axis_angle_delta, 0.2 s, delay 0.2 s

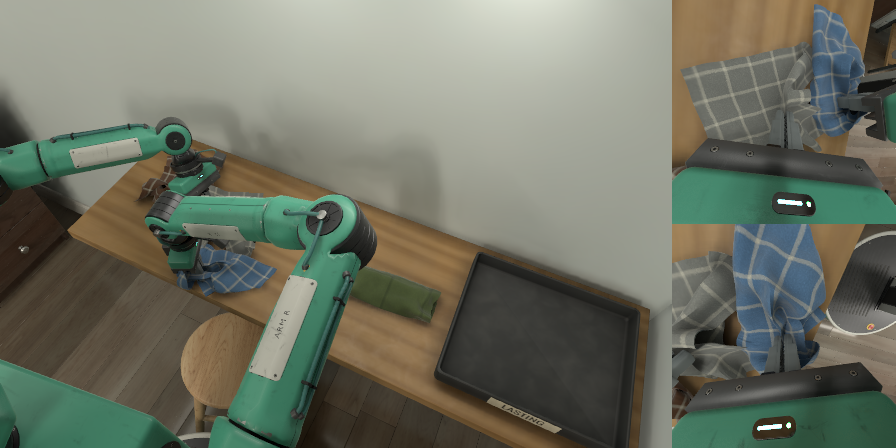R 507 74 23, 4 0 -100, -95 -31 -4, 3. L 637 101 50, -24 -35 -91, -97 16 19, 2. Base. Camera 85 -393 927, 57 18 -80, 31 -95 0

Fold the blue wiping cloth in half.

right position: -1.0 -0.5 -0.4; rotation: -0.15 0.91 0.39 2.3; gripper: 0.0
left position: 0.8 0.1 0.5; rotation: -0.20 -0.78 0.59 2.0; gripper: 0.0
base: 0.0 0.0 0.0
